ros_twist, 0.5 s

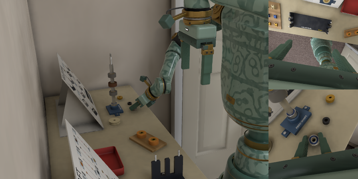R 433 -408 18, 55 -52 -65, -69 -72 0, 28. L 420 278 419, 1 -1 -100, 1 -100 1, 110. Base. Camera 722 959 671, -20 -91 -37, -97 23 -4

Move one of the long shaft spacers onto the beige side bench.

right_twist: {linear: {x: 0.000, y: 0.000, z: 0.009}, angular: {x: 0.00, y: 0.00, z: 0.00}}
right_gripper: {position: 0.045}
left_twist: {linear: {x: 0.000, y: 0.000, z: 0.000}, angular: {x: 0.00, y: 0.00, z: 0.00}}
left_gripper: {position: 0.110}
cmd_vel: {linear: {x: 0.000, y: 0.000}, angular: {z: 0.000}}
